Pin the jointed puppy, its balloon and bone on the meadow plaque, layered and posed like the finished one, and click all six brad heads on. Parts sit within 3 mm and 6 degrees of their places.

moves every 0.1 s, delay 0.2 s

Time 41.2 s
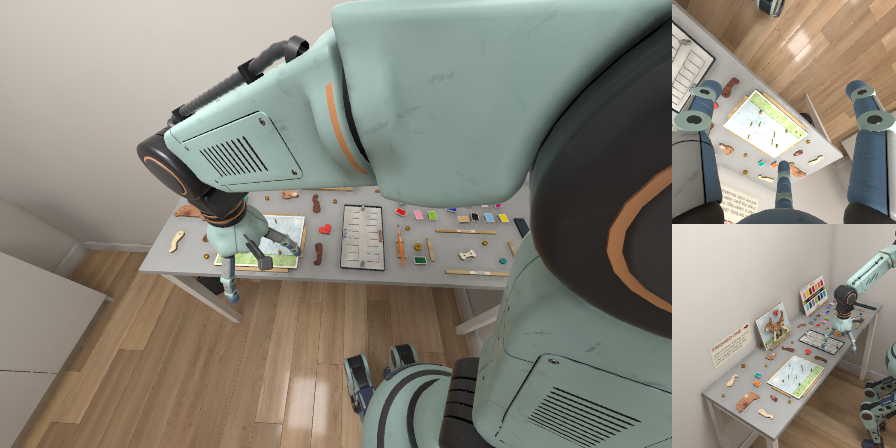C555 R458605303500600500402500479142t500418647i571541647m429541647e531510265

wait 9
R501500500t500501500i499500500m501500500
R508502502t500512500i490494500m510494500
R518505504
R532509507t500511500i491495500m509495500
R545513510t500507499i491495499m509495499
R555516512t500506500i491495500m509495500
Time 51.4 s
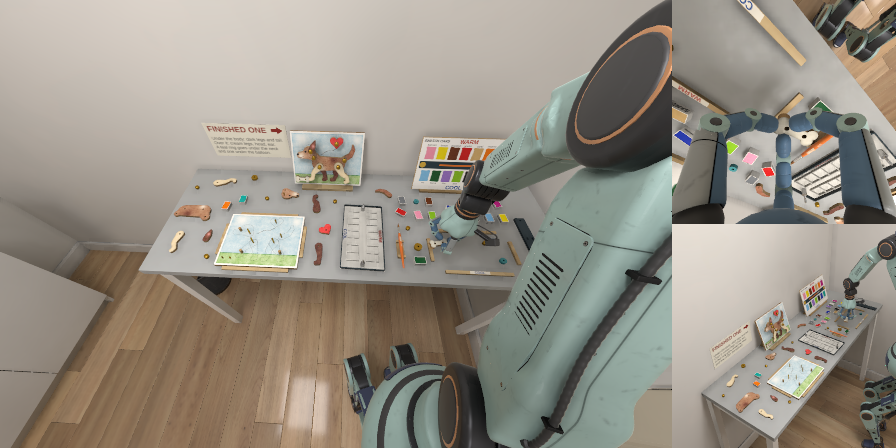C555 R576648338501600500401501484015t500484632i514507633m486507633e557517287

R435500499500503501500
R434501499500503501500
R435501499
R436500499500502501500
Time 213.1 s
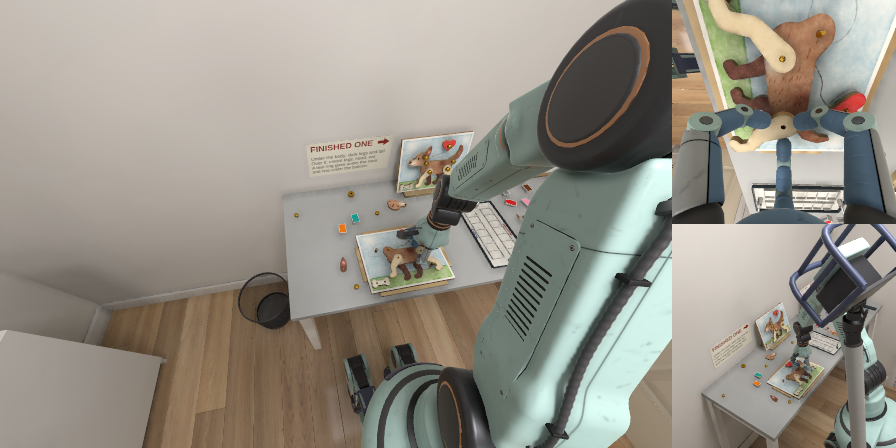C555 R563654335500600500532500595029t500476633i518509632m481511633e553518288

R500505500
R500506500
R500507500
R500506500
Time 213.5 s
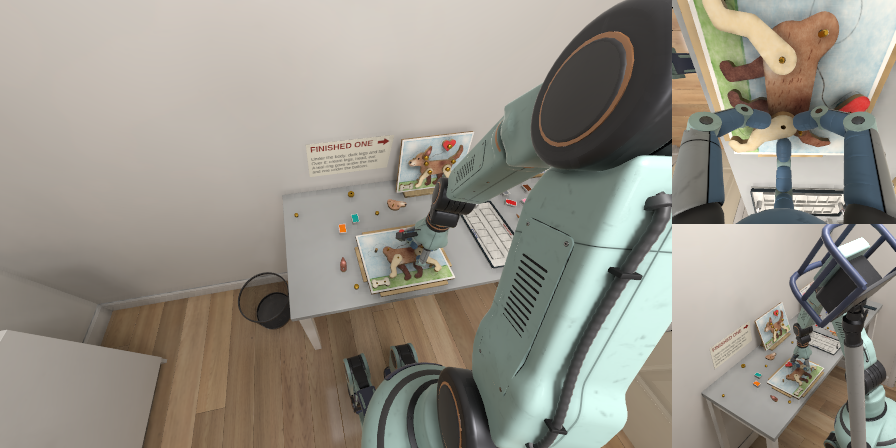C555 R563656335500600500532500595029t500476633i518509632m481511633e553519289

R500504500
hold
hold
hold
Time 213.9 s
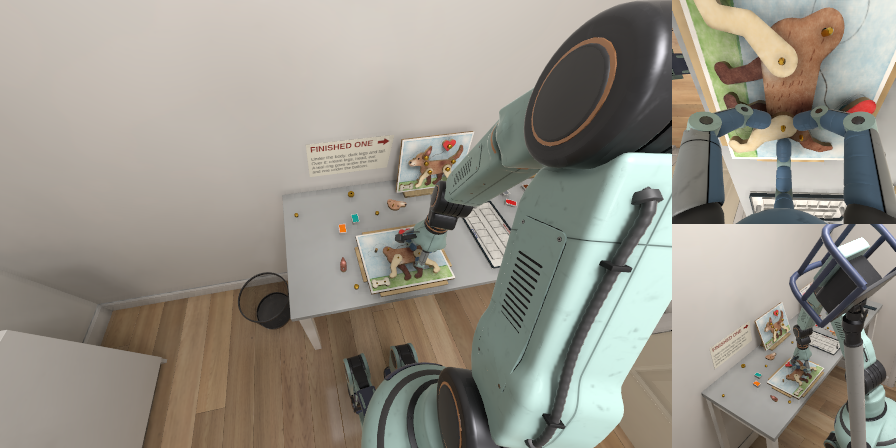C555 R563658335500600500532500595029t500476633i518509632m481511633e554520291

Rt500502499i499500500m501498499
Rt500500499i499500500m501500500
Rt500498500i502501500m498501500
Rt500495500i504502500m496502500
Ri506503500m495503500
Rt500498500i505503500
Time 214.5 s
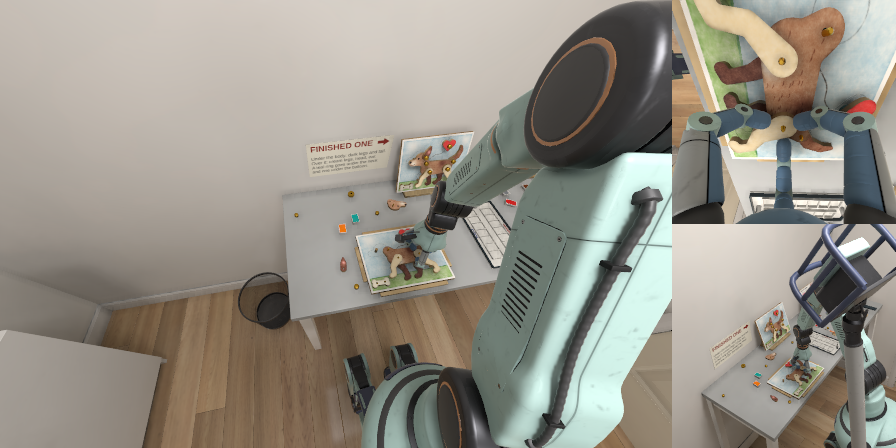C555 R563658335500600500532500595029t500475633i518510632m480511633e554520291

Rm498501500
Ri502502500
hold
hold
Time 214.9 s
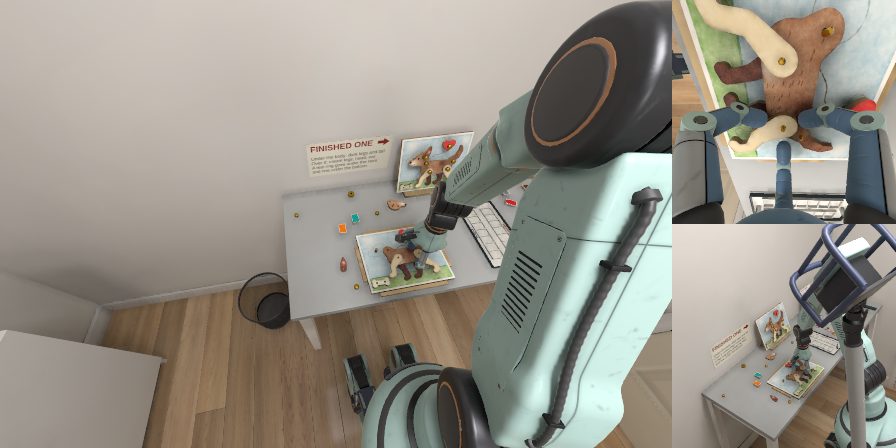C555 R563658335500600500532500595039t500472633i524513632m476514633e554520291

R500495500
R500488500
R496483499
R489481498500501500500
R480483497500507500500
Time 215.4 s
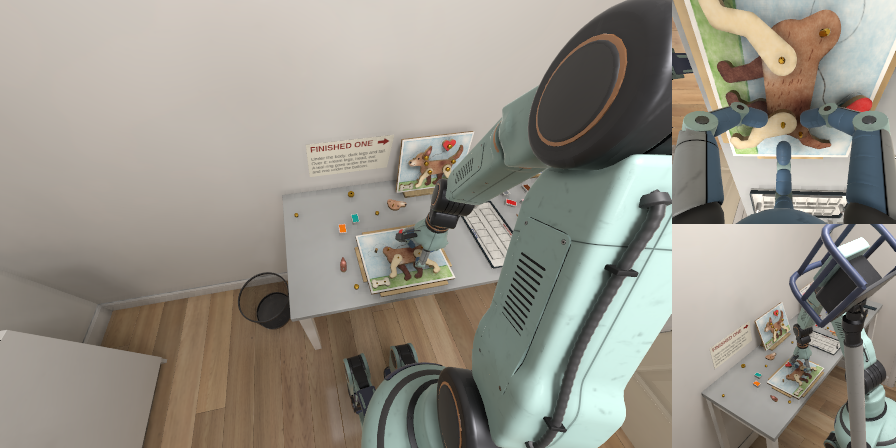C555 R563656335500600500532500595040t500472633i524514632m476514633e553519289

R471490496500516500500
R463495495500524500500
R459498495500530500500
R457500494500533501500
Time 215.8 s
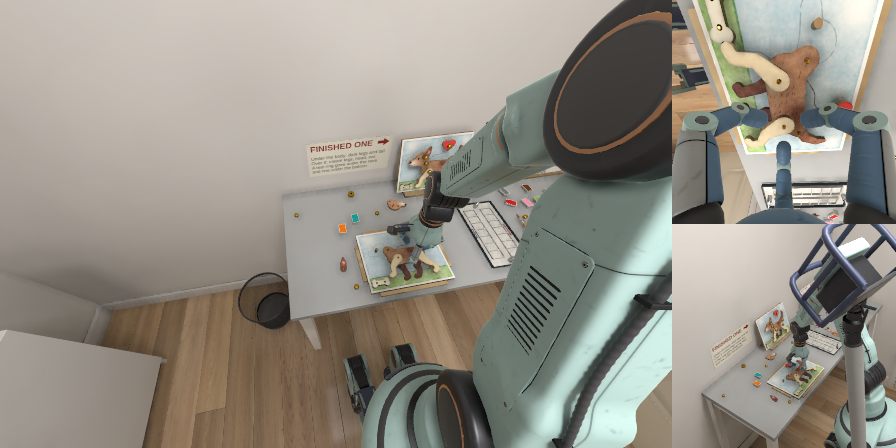C555 R555649333500600500543500590040t500472633i524514632m476514633e550515283

R457500494500533501500
R456500494500534501500
R456500495500534501500
R456500494500534501500
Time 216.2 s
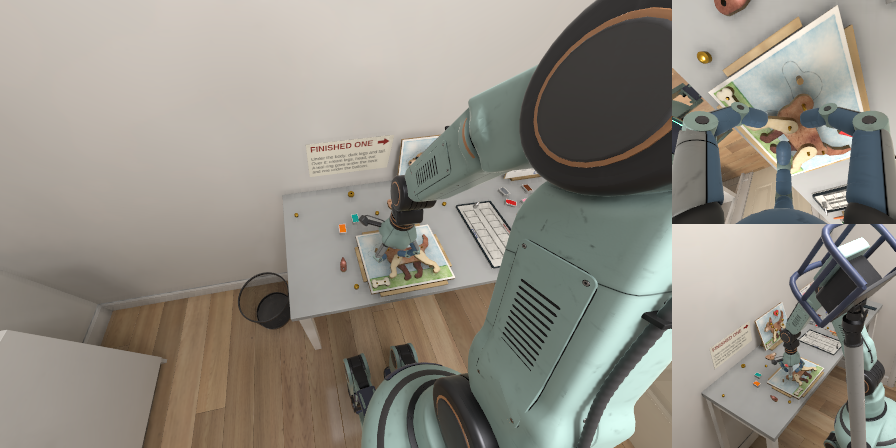C555 R536649331501600500579500561040t500472633i524514632m476514633e544514281

R457500494500534501500
R461503495500529500500
R466507496500520500500
R475511497500511501500
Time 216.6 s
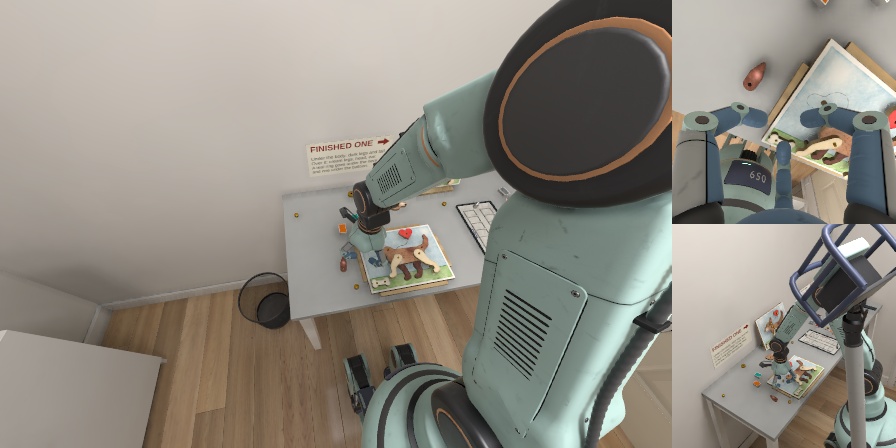C555 R517649328500600500599500514040t500472633i524514632m476514633e538515281

R487516498500505501500
R496515499
R499508500
R500502500
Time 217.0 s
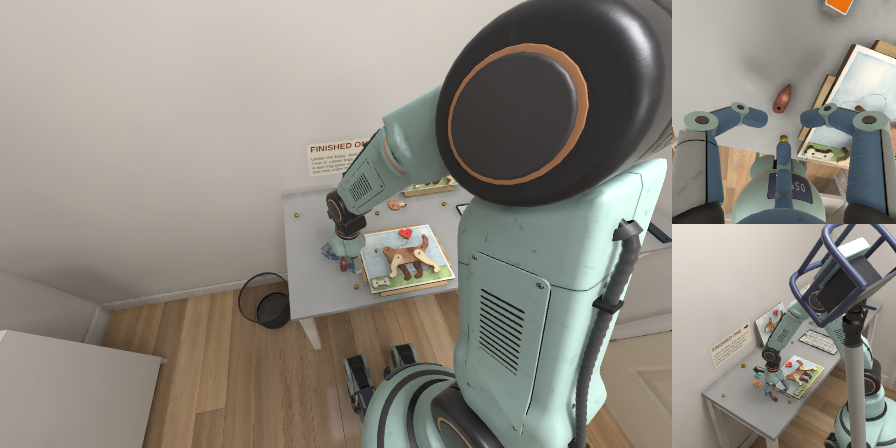C555 R506653327501600500600499494040t500472633i524514632m476514633e532518285

hold
hold
R500513501t500502499i498499499m502499499
R500525501t500503499i497498499m504498498
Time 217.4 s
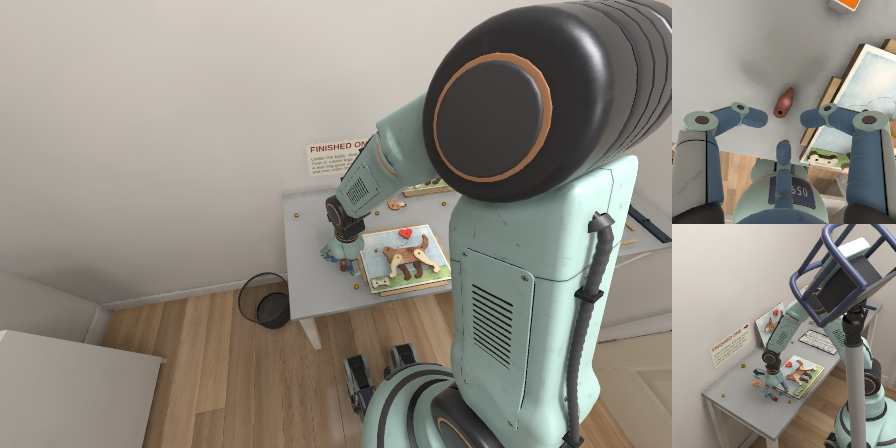C555 R505656327500600500600500494040t500472633i524514632m476514633e531519286

R499524502t500502499i499499499m502499499
R499516501t500502499i498499499m503499499
R500509499t500499501i501501501m499501501
Rt500501500i498499500m502499500
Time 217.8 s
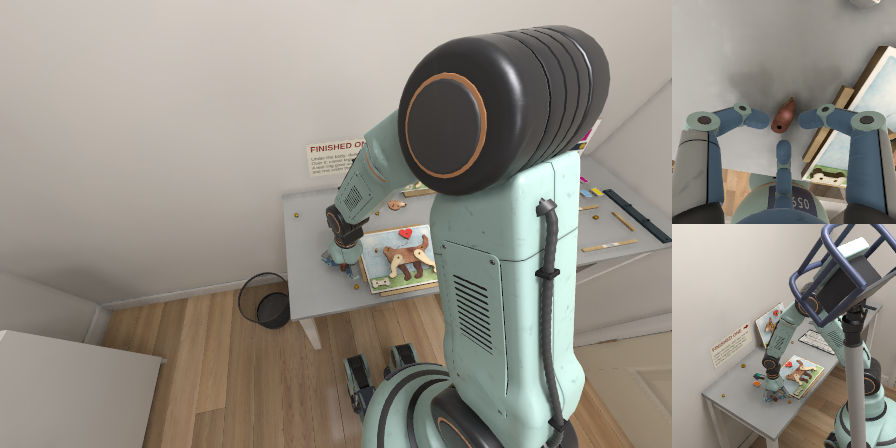C555 R505664327500600500600500494035t500474632i522513632m478512632e528524291

Ri498499500
Rt500500501i500500501m500500501
Rt500504501i497498501m503498501
Rt500504501i497498501m503498501
Rt500505500i496498500m504497500
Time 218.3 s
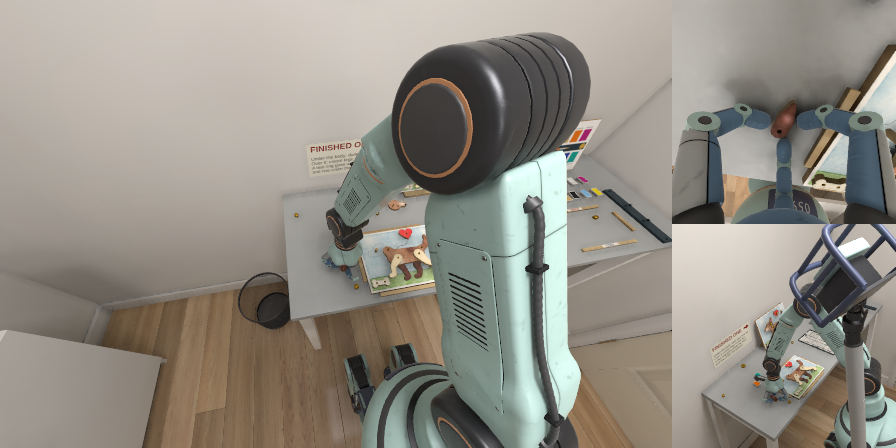C555 R505666327500600500600500494033t500475632i521512632m479512632e527525293

Rt500504500i495498500m505497500
Rt500504500i496498500m505497500
Rt500504500i496497500m505498500
Rt500500499i499499499m502499499
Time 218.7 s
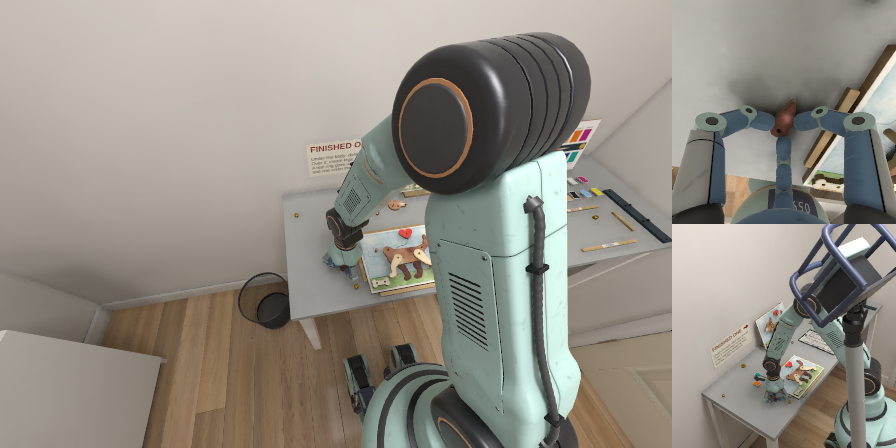C555 R505666327500600500600500494023t500480633i517510633m484509633e527525293

Rt500501498i497498497m503498497
hold
Ri498498498
hold
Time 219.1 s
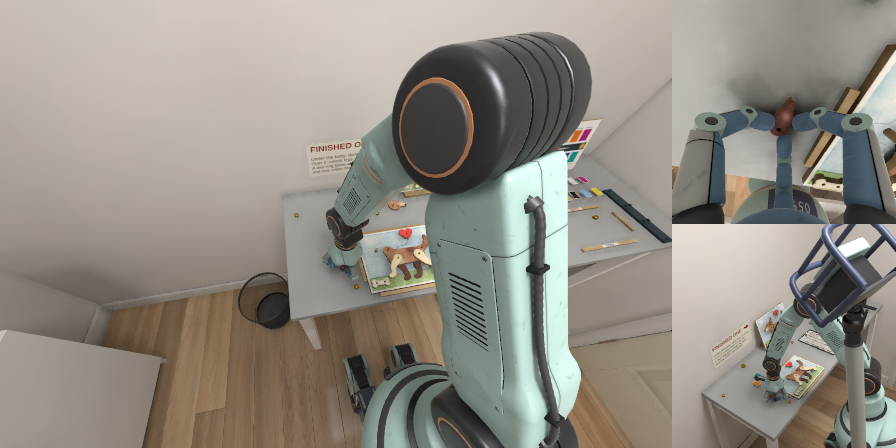C555 R505665327500600500600500494022t500480633i516510633m485509633e527525293

hold
R500495500
R500488500
R501477500
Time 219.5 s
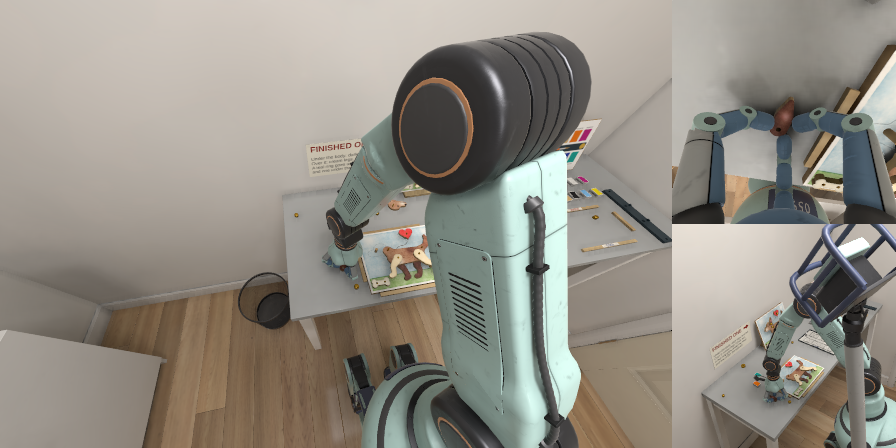C555 R505665327500600500600500494021t500479633i515510632m485509632e527525293

R501469501500499500500
R505470506500494500500
R509475513500488500500i500498500m501498499
R514485520499479500500
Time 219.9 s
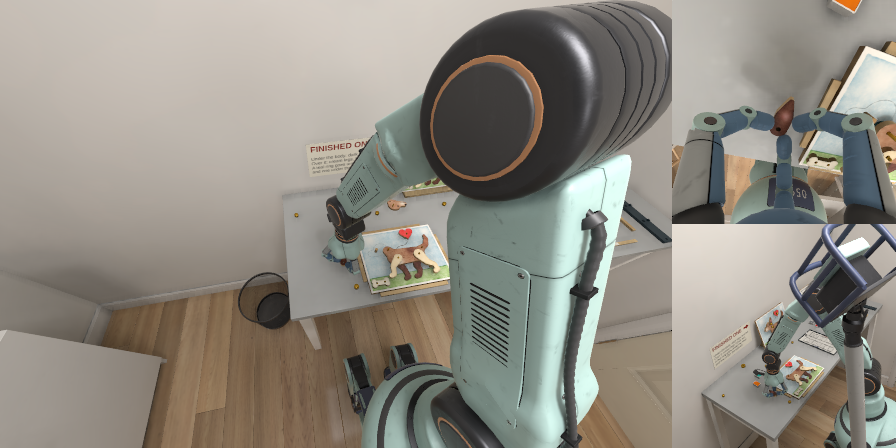C555 R506655327500600500600500496021t500479633i515510632m485509632e531520287

R518493525499471500500
R520498527500467500500
R520499526501466500500
R520500526501465500500
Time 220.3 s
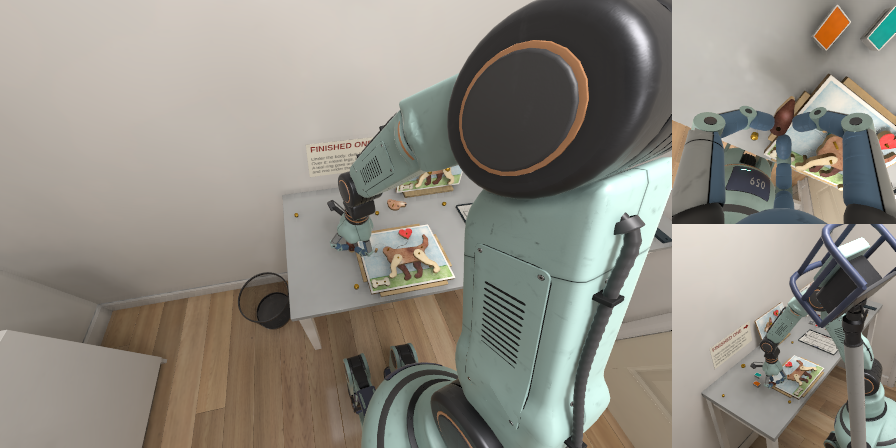C555 R512649336500600499595501530021t500479633i516510633m485508632e535518285

R520500526500465500500
R519500527500466499500t500503498i499497498
R519500526500466499500
R519500526501466500500
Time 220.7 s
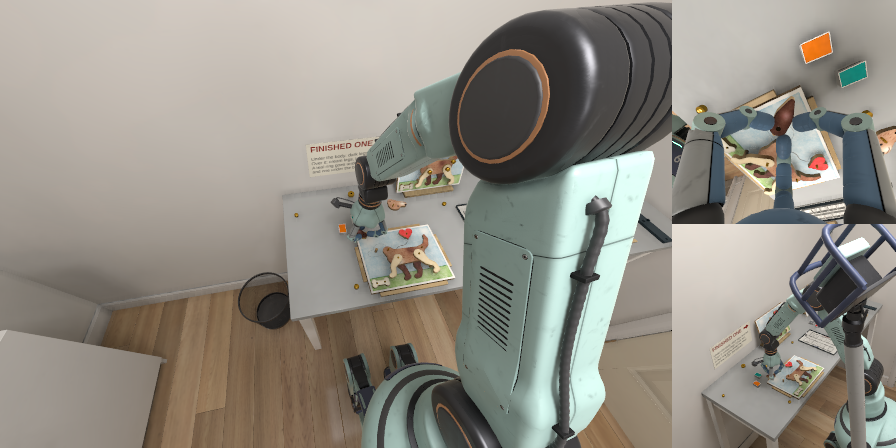C555 R521649348499600500568501574021t500479633i516510633m485508632e538521291

R520500526501466500500
R519500526500466500500
R519500526500465500500
R519500526501466500500
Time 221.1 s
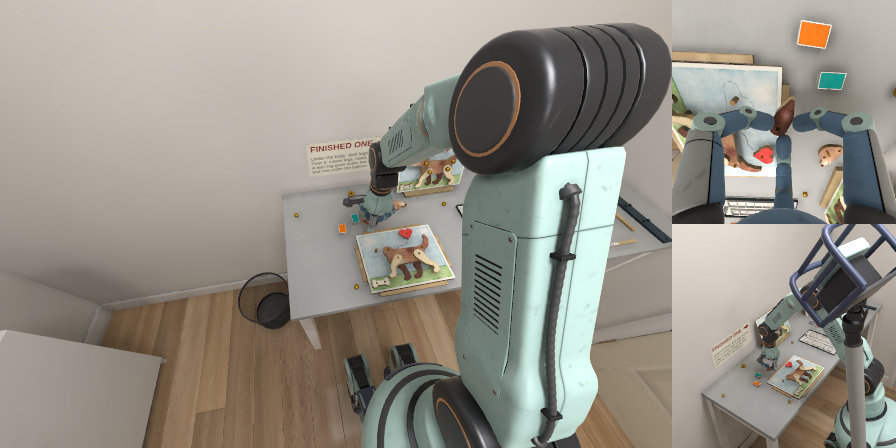C555 R529649359500600500523500597021t500479633i516510632m485508632e541524297

R520500526501466500500
R520500527500466499500
R519500527500466499500
R519501526500466500500
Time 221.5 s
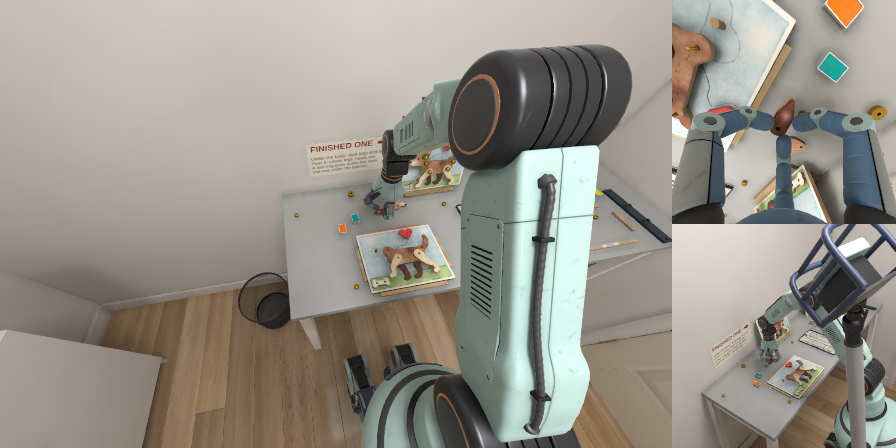C555 R538649371499600500471500596021t500479633i516510632m485508632e544529303

R520502526501468500500
R518509523501476500500
R514517519500485500500
R508521512500493500500
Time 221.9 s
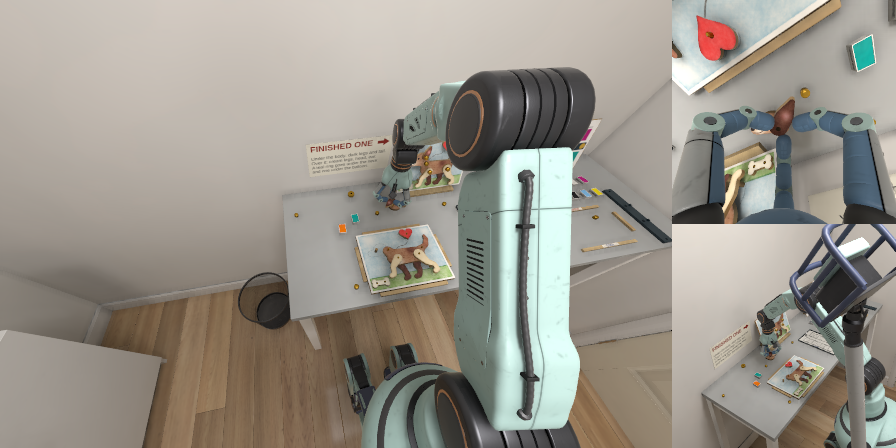C555 R546650382500600500430500572021t500479633i516510632m485508632e547536310

R503519504
R501511500
hold
hold
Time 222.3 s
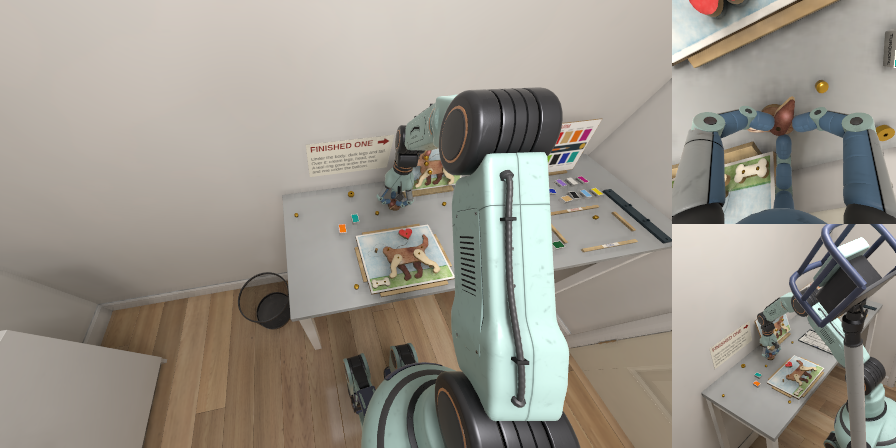C555 R550658386500600499424500565021t500479633i516510632m485508632e549543316

hold
R500500501500498500500
R500500502
R500500501500498500500
hold
